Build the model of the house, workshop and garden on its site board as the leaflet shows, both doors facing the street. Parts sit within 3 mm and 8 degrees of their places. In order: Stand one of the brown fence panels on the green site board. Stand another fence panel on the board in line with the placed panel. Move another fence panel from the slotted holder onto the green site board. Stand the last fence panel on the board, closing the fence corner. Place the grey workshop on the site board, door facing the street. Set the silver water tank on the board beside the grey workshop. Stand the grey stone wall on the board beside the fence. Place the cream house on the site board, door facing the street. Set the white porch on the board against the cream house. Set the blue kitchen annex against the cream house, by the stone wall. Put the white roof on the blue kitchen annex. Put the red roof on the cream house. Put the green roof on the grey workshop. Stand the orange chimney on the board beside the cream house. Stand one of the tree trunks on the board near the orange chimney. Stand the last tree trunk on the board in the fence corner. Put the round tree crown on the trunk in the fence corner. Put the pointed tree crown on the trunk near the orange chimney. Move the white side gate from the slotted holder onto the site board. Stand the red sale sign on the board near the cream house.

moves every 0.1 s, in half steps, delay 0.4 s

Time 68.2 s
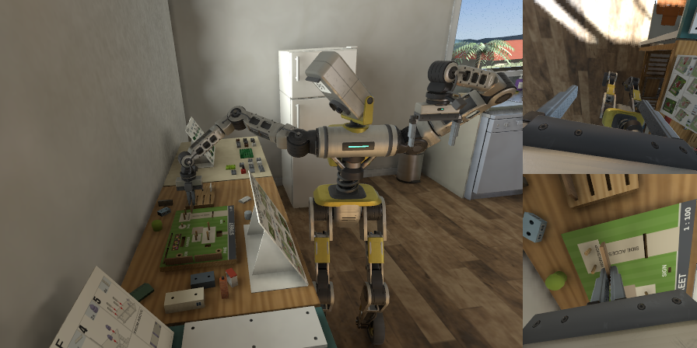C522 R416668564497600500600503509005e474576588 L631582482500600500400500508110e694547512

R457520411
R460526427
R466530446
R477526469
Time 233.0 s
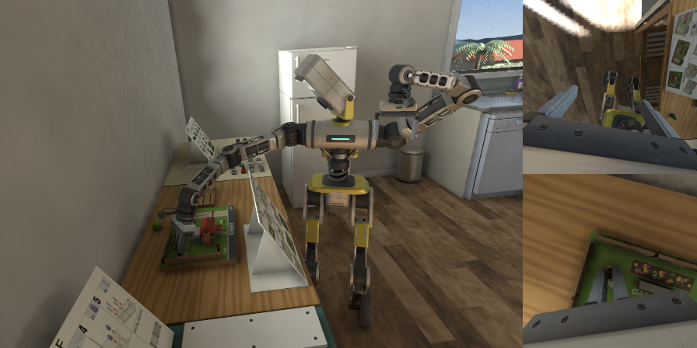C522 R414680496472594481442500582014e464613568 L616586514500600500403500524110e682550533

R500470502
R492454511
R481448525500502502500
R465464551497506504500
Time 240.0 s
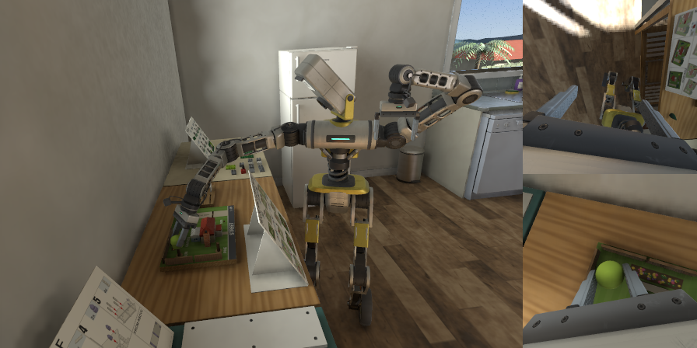C522 R414670496459587471442500582045e460611579 L616586514500600500403500524110e682550533

R500508502
hold
hold
hold
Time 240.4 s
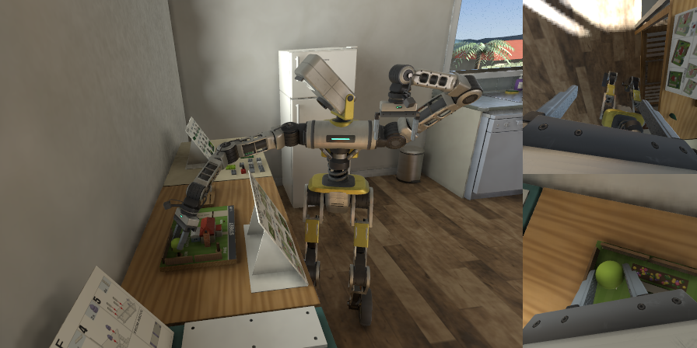C522 R414673496459587471442500582045e461612578 L616586514500600500403500524110e682550533

R500500500500500500512
hold
hold
hold
R500492500
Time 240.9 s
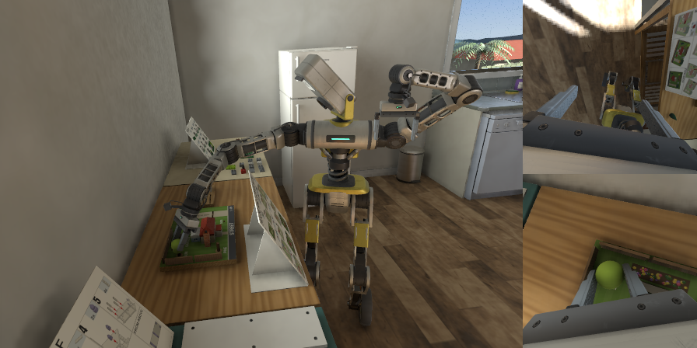C522 R414674496459587471442500582045e461612578 L615586514500600500403500524110e682550533

R500476500e496484499
R502456502
R505436507
R520436526503498496500
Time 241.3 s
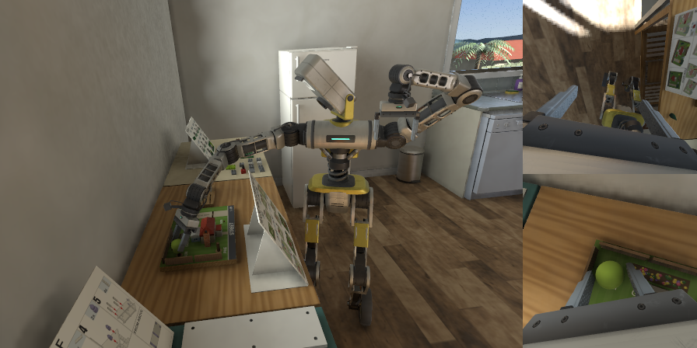C522 R414674496459587471442500582057e461612578 L615586514500600500403500524110e682550533

R541454558508498491500
R557478581511498486500
R564492588513498482500
R565502591516498480500
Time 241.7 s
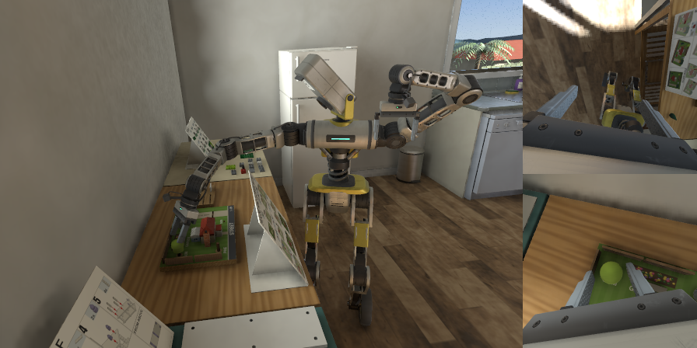C522 R415663497460587471442500582057e460608580 L615586514500600500403500524110e682550533

R567506593516498478500
R567508593516498478500
R567508593516498478500
R567510593516498476500
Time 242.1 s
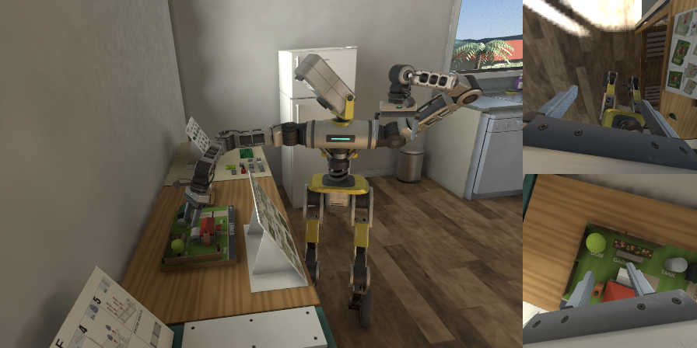C522 R427659514469593478441500581057e458604595 L615586514500600500403500524110e682550533

R567510593516496476500
R567510593518496479500e516486558
R567510593518498479500e520488558
R565510593516498478500
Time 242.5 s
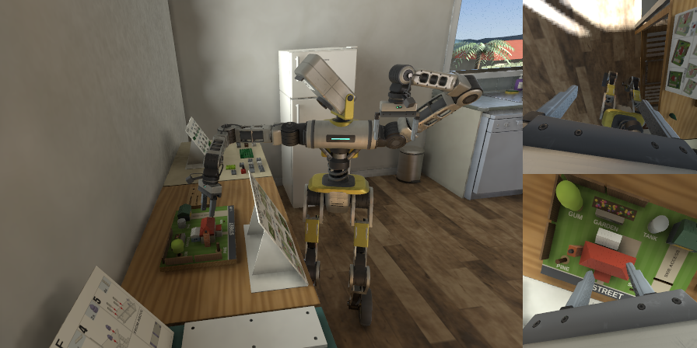C522 R441660534484598488440500580057e459599610 L616586514500600500403500524110e682550533

R565510593516498478500
R567510593518498479500
R567510593518498479500
R567510593518498479500e532482548
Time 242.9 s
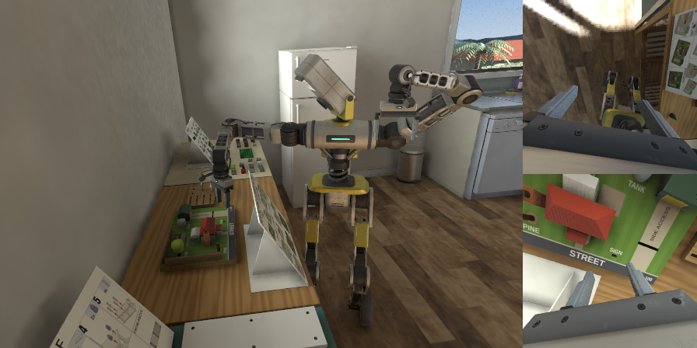C522 R455662554499600500438500578057e463596623 L616586514500600500403500524110e682550533

R565510593518498479500e534484547
R565510591516498478500e535480541
R565510591518496479500e535476541
R563510590518496481500e535474533
